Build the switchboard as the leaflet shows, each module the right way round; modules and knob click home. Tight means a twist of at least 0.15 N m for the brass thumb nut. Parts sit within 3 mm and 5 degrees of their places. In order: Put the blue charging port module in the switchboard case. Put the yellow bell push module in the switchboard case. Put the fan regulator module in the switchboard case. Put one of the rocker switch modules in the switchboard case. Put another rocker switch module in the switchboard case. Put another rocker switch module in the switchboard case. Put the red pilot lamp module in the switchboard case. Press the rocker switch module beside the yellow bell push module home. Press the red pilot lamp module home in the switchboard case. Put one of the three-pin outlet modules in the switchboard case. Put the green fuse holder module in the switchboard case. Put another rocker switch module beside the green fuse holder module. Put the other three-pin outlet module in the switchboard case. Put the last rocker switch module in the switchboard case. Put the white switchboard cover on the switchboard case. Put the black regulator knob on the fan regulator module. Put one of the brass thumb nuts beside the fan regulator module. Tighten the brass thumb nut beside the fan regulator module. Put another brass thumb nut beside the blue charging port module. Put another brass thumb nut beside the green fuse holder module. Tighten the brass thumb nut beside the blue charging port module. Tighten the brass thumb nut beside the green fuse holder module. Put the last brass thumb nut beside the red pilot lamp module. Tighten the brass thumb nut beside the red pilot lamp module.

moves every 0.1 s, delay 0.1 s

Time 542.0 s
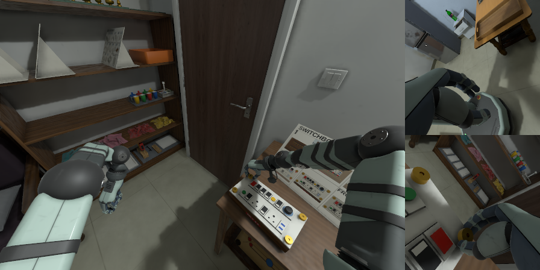C536 R558642360499600500444500583017t512525604i520555605m505555605r492534553e586539296 L411634319500600500524500597031t513483604i519439606m505439605r492466555e436557288

R499499499500554499500t503515495r500500498e468488511
R499499499500552499500i499491498r500500498
R499499499500552499500r500500498
R499500499500551499500
R499499500500555499500i498491497r500500498
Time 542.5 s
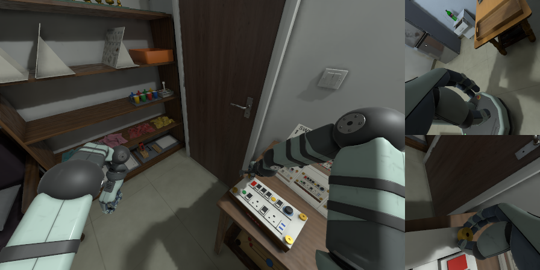C536 R558642360500600500536500593017t512526604i521555605m506555605r492534550e564535304 L412634319500600500524500597031t513483604i519439606m505439605r492466555e437557288

R500499500500560499500
R500499500501563499500
R500499500501563499500t503516495r499501499
R500498500501561499500
R500498500500556499500t503512496i499494498m499494498r500501499
